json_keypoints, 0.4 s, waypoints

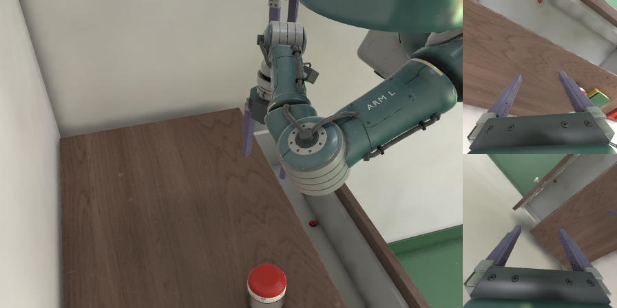R 367 -25 245, 0 0 -100, 0 100 0, 80. L 284 222 130, 3 12 -99, -97 26 0, 80. Camera 29 816 694, 37 -67 -65, -88 -48 0
{"right": {"points": [367.2, -24.5, 364.6, 367.2, -74.5, 244.6, 367.2, 25.5, 244.7]}, "left": {"points": [279.7, 207.5, 249.0, 235.4, 234.9, 129.9, 332.0, 209.3, 130.0]}}

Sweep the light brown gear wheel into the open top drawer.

{"done": true}
